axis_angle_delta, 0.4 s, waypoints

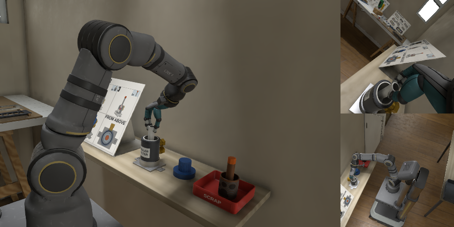R 436 129 138, -5 6 -100, 5 100 5, 14, tips 12 23 104, 17 51 106, 3 49 104. Base. Camera -138 -479 407, 71 65 -25, 69 -72 7

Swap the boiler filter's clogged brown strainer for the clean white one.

position: 0.0 0.1 -2.6; rotation: -0.30 -0.92 -0.25 0.2; gripper: 0.1; thumb: 0.2 1.5 -0.4; index: 0.0 -1.2 -0.4; middle: 0.1 -0.3 -0.1
base: 0.1 0.0 0.0
